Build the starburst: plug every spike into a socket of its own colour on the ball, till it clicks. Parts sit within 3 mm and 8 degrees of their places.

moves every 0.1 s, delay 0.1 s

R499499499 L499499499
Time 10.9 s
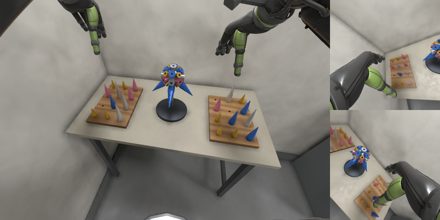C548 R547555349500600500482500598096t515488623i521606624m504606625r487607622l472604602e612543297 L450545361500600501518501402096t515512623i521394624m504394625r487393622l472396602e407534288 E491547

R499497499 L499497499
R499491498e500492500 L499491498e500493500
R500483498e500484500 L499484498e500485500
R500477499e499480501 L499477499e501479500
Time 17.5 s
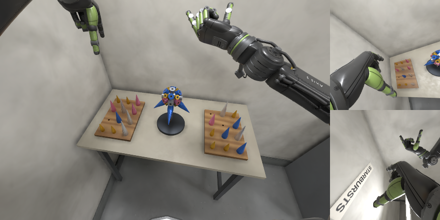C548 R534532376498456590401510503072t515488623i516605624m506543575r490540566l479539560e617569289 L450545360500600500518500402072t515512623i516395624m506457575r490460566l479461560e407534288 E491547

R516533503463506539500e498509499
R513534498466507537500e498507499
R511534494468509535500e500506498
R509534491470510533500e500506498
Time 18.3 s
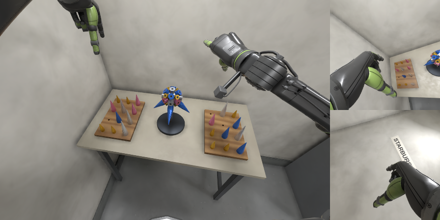C548 R546565373510563577441441555072t515488623i516605624m506543575r490540566l479539560e617574287 L450545360500600500518500402072t515512623i516395624m506457575r490460566l479461560e407534288 E491547

R502521485482510518500
R501518485484509515500e500502499
R501514487486509513500
R501511488489508510500
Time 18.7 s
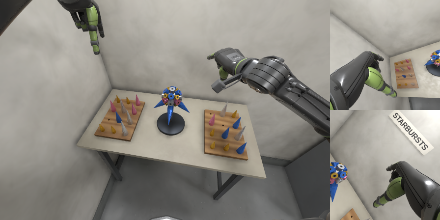C548 R547577367499584555468448579072t515488623i516605624m506543575r490540566l479539560e617576286 L450545360500600500518500402072t515512623i516395624m506457575r490460566l479461560e407534288 E491547

R500509490491506508500
R500506493494504505500
R500503495496503503500
hold
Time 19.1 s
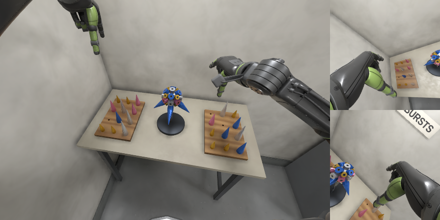C548 R547581362493590543482457588072t515488623i516605624m506543575r490540566l479539560e617577285 L450545360500600500518500402072t515512623i516395624m506457575r490460566l479461560e407534288 E491547

hold
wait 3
R498498498
hold
R499498498
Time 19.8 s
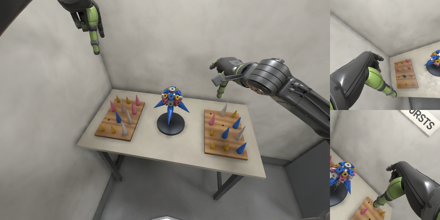C548 R547582362493591541484458589072t515488623i516605624m506543575r490540566l479539560e617577286 L450545360500600500518500402072t515512623i516395624m506457575r490460566l479461560e407534288 E491547

hold
hold
B501499500
B507496497
B518489493
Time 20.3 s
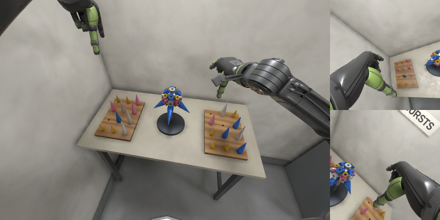C548 R547581362493591542484458589072t515488623i516605624m506543575r490540566l479539560e617577286 L450545360500600501518501402072t515512623i516395624m506457575r490460566l479461560e407534288 E491547

B530482489
B538476487
B544472485
B546471483
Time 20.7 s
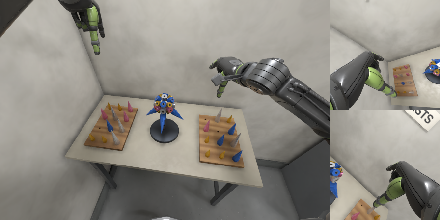C548 R547581362493591542484458589072t515488623i516605624m506543575r490540566l479539560e616578285 L450545361500600501518501402072t515512623i516395624m506457575r490460566l479461560e407534286 E491547

B543473484
B537477486
B529482489
B519488493
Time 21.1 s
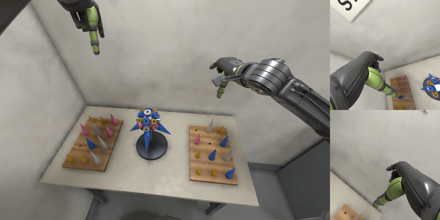C548 R547582360492591541484458589072t515488623i516605624m506543575r490540566l479539560e616577284 L450545359500600500518500402071t515512623i516395624m506457575r490460566l479461560e406534286 E491547

hold
hold
hold
hold
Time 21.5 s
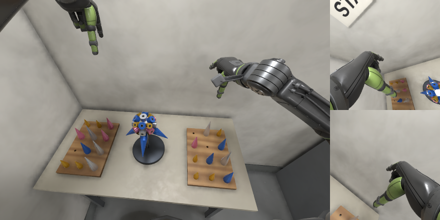C548 R547581361493591542484458589072t515488623i516605624m506543575r490540566l479539560e617577285 L450545359500600501518501402071t515512623i516395624m506457575r490460566l479461560e406534287 E491547

hold
L502502504
R500500501
hold
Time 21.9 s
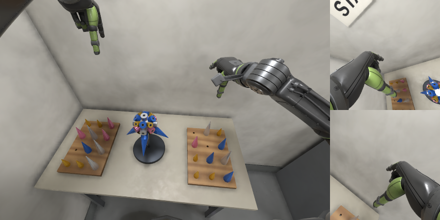C548 R547582362493591541484458589072t515488623i516605624m506543575r490540566l479539560e616577285 L450546361500600500518500402071t515512623i516395624m506457575r490460566l479461560e407534288 E491547

hold
hold
E502501
E514507
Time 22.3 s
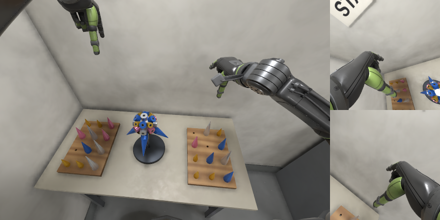C548 R547581362493591542484458589072t515488623i516605624m506543575r490540566l479539560e617577286 L450545360500600501518500402071t515512623i516395624m506457575r490460566l479461560e407534288 E491547

E530516
E539521
E531517
L499499498
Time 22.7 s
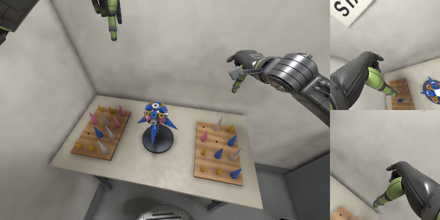C552 R563580356498591542495458591072t515488623i516605624m506543575r490540566l479539560e623576272 L466544367500600500506500400071t515512623i516395624m506457575r490460566l479461560e415533300 E498551

hold
R499499499
hold
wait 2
R500503498499501501500t500504501i500496501 L497503498500496499500t500496501i500504501
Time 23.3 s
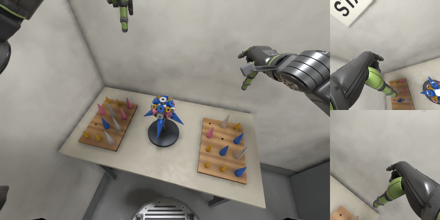C553 R568580354499591542498458591072t515488623i516605624m506543575r490540566l479539560e624576268 L472544368500600500502500400071t515512623i516395624m506457575r490460566l479461560e418532304 E500552

R502508497498502502500t500512501i500489501 L495508496499490498500t500488501i500511501
R503513496498504503500t500511501i500488501 L492515495498484497500t500489501i500512501
R504518495497505504500t500513500i500486500 L489520494497479497500t500487500i500514500
R506523494495506505500t500512500i500487500 L485525495497476497500t500488500i500513500
